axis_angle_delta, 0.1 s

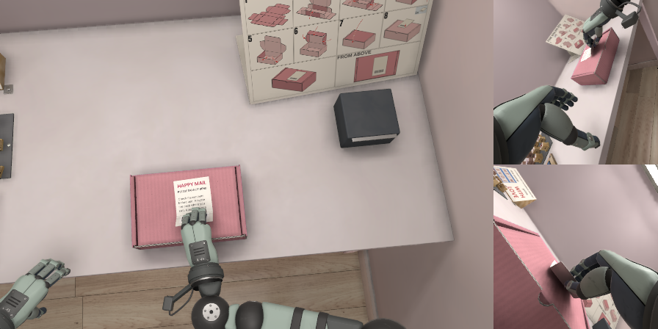R 598 -16 900, 63 0 -78, 77 15 62, 2, tips 12 32 104, 17 46 105, 2 46 105, -10 44 100. L 485 254 930, 12 -8 -99, -84 53 -14, 70, tips 12 2 104, 18 -80 105, 3 -81 105, -11 -81 102. Base. Camera 465 -103 1785, 26 -3 -97, -9 -100 1

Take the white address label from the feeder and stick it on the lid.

right position: 0.4 0.0 0.1; rotation: -0.02 1.00 0.07 7.2; gripper: 2.2; thumb: 0.0 -1.3 0.0; index: 0.0 0.9 0.0; middle: 0.0 0.9 0.0; ring: 0.0 0.8 0.1
left position: 0.0 0.0 0.0; rotation: 0.87 0.42 0.27 0.1; gripper: 7.0; thumb: 0.0 0.0 0.0; index: 0.0 0.0 0.0; middle: 0.0 0.0 0.0; ring: 0.0 0.0 0.0
base: 0.0 0.0 0.0
